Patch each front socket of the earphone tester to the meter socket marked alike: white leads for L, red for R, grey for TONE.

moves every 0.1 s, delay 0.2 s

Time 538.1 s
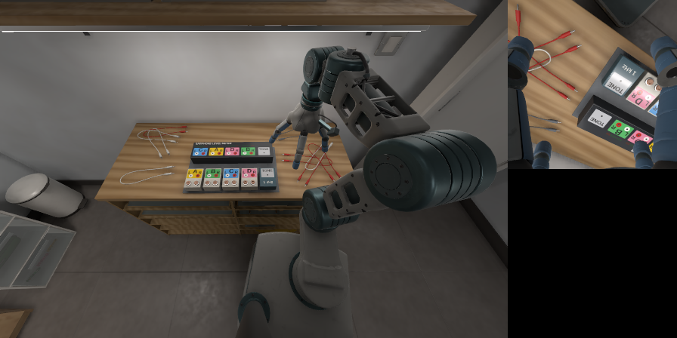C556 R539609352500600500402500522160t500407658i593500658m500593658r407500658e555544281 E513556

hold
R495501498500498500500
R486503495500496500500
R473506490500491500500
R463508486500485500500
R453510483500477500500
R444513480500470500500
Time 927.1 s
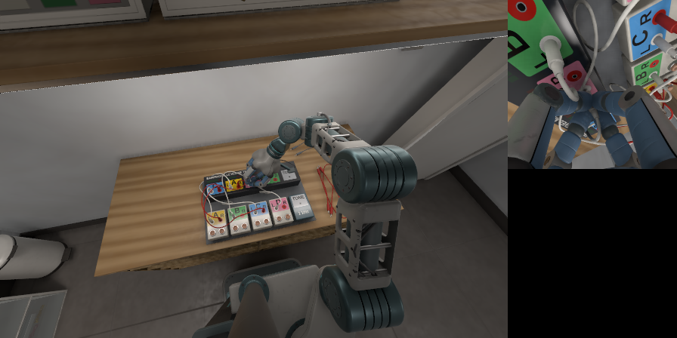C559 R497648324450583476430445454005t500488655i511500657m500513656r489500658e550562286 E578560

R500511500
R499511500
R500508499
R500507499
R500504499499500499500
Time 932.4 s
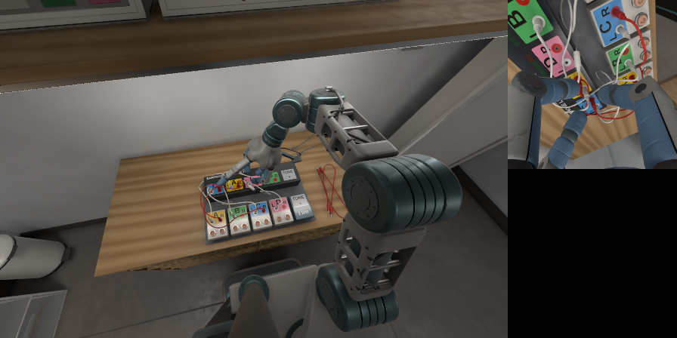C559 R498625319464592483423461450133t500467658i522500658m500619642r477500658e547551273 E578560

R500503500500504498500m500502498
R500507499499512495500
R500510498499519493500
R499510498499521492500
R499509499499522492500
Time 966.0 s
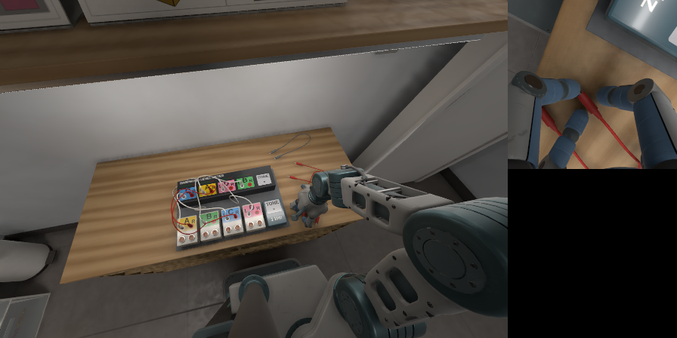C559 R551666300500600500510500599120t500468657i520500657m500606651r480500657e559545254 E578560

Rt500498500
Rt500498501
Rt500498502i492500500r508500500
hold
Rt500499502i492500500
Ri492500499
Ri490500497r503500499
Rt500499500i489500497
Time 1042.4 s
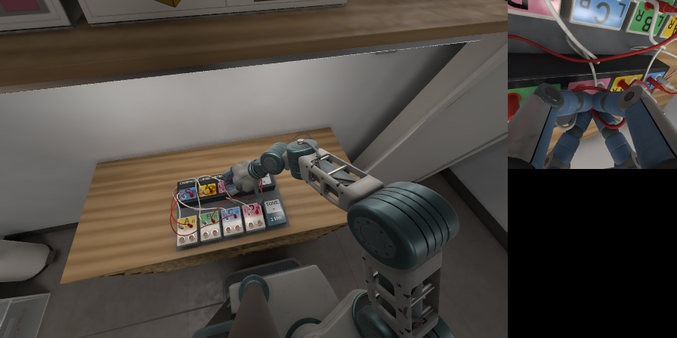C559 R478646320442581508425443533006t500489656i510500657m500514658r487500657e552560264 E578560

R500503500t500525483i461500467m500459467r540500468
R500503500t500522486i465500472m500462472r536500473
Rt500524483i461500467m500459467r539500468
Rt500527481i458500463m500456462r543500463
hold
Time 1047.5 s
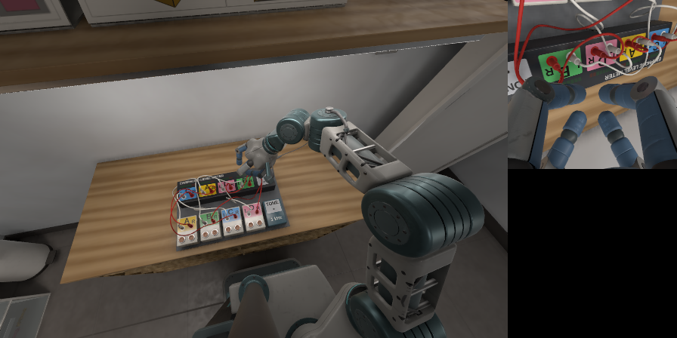C559 R494630331451587506437459566028t500477658i524500657m500523657r477500658e556557268 E578560

R527500527485534491500
R526500527486534491500
R526500526487535491500
R526502527489535491500
R526505527490536490500
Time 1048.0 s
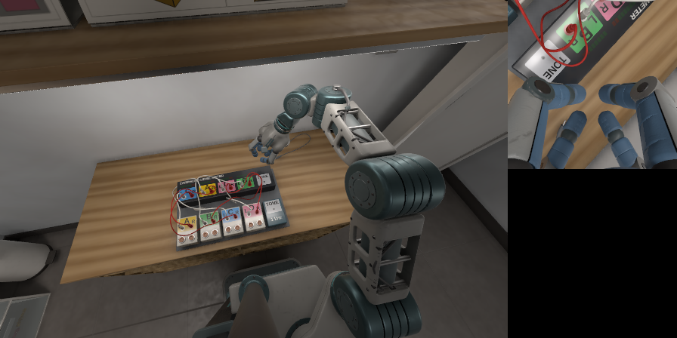C559 R509630347467594504485491598028t500477658i523500657m500523657r477500658e553560280 E578560

R526509527491536490500
R524518526493536490500
R522526524494536490500
R519535520496535490500
R514541517498532491500
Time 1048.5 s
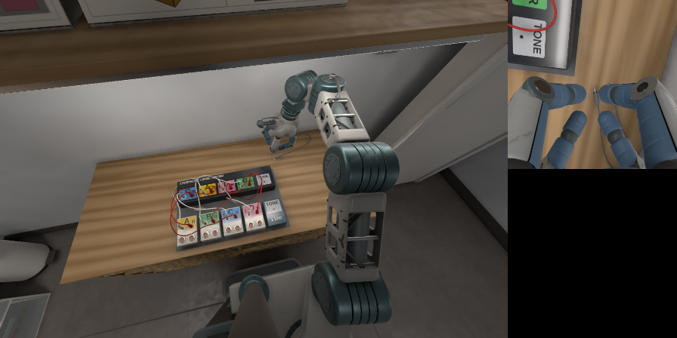C560 R524635360485599501548506588028t500477658i524500657m500523657r477500658e548566291 E578560

R509539510499524492500e490522508
R506534506500515494500e491517506
R502527502501507497500e495509503
R500519501
R500510500
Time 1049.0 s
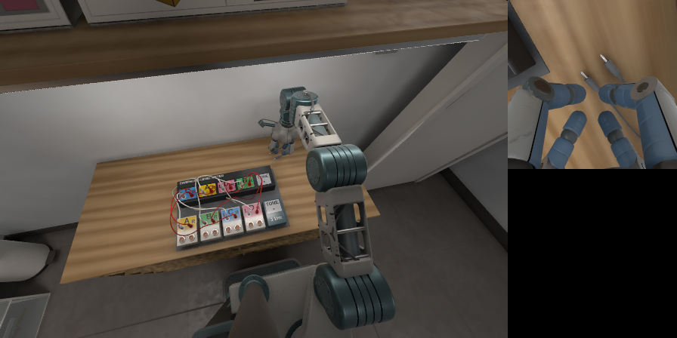C559 R531653367499600499584502554028t500477658i524500657m500523657r477500658e543577297 E578560

hold
hold
hold
hold
Rt500491500i496500500m500508499r503500500
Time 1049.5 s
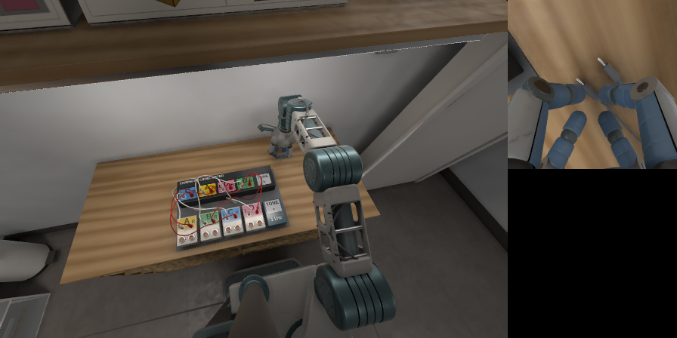C559 R531659367500600500585500553028t500477658i524500657m500523657r477500658e542578298 E578560

Rm500518504
Ri497500500m500519505
Rm500519504
Rm500520502
Rm500520501
Rm500520500
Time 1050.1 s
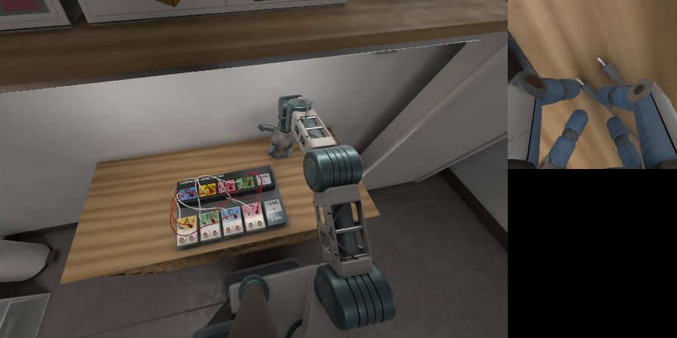C559 R531659367500600500585500553055t500468658i520500657m500542662r479500658e542578298 E578560

Rm500520499
Rm500520497
Rm500520496
Rm500520495
Rm500518494
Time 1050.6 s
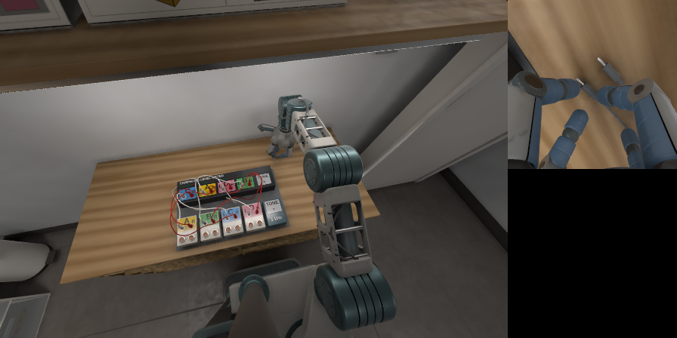C559 R531659367500600500585500553084t500468658i520500657m500571662r480500658e542578298 E578560

Rm500514495
R501502499500501500500m500511496
R501507500500503500500
R501511500500504500500m500506498
R501511500m500505498
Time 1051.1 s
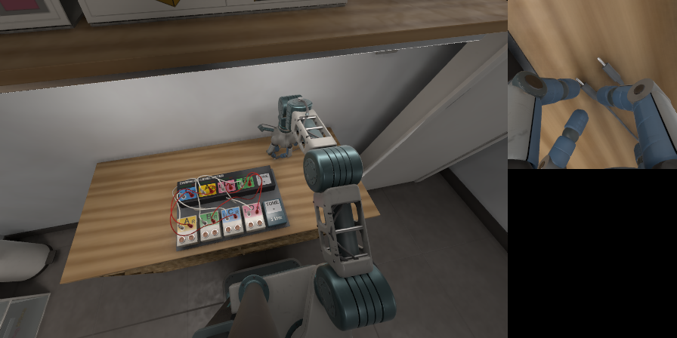C559 R531659367500600500585500552108t500468658i520500657m500595655r480500658e543578298 E578560

R501510499m500505498
R500509500m500505498
R500508500m500504499
R500506500m500504499
R500504499
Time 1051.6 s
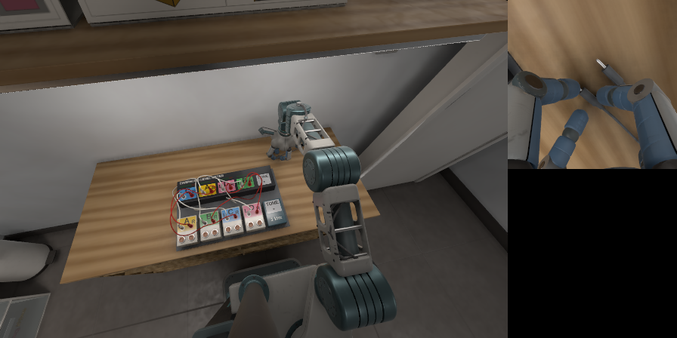C559 R531664367500600500587500549116t500468658i520500657m500603652r480500658e543580299 E578560

R500503500t500499500
R500502500
R500502500
Rt500498500
Rt500498501r501500500
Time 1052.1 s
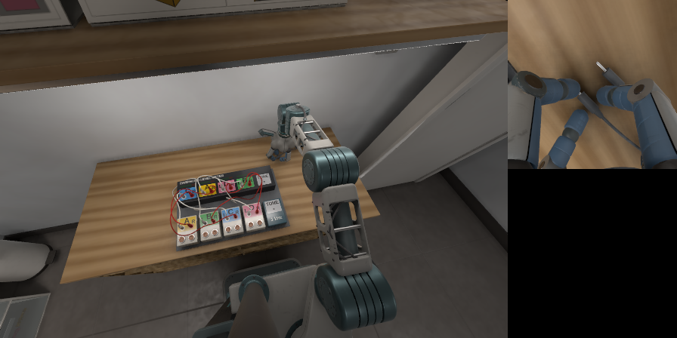C559 R531666367500600500587500549120t500468657i520500657m500607651r480500658e543581299 E578560

hold
Rt500499501i492500500r508500500
Rt500500501
Ri492500500
Rt500501501i492500499r504500500
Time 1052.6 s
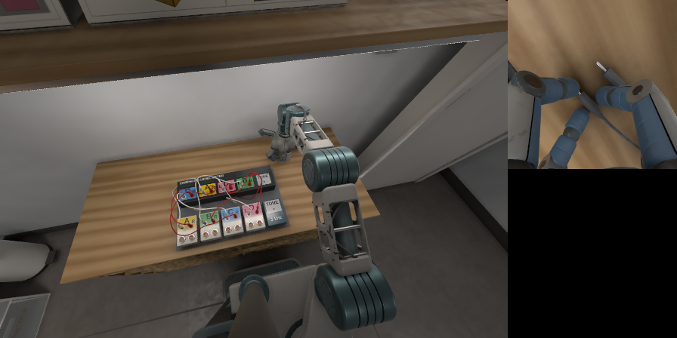C559 R531666367500600500587500549121t500467658i517500658m500607651r483500658e543581299 E578560

Rt500501500i489500497
Rt500501499i488500496
Rt500501498i486500494
Rt500500498i484500491
Ri484500491
